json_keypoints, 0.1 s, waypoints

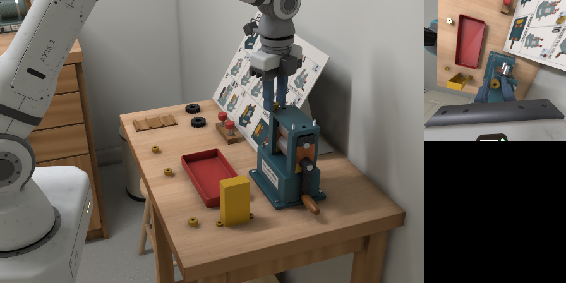R 579 232 1058, 0 0 -100, 81 59 0, 27. Base. Camera 396 -794 1551, 4 87 -49, 100 -6 -3
{"arm": {"points": [579.4, 231.8, 1177.6, 560.5, 218.2, 1057.5, 598.3, 245.9, 1057.6]}, "base": [0.0, 0.0, 0.000]}

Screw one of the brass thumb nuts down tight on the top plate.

{"arm": {"points": [579.9, 231.7, 1177.6, 578.0, 222.0, 1057.6, 581.2, 241.7, 1057.6]}, "base": [0.7, 0.0, 0.000]}
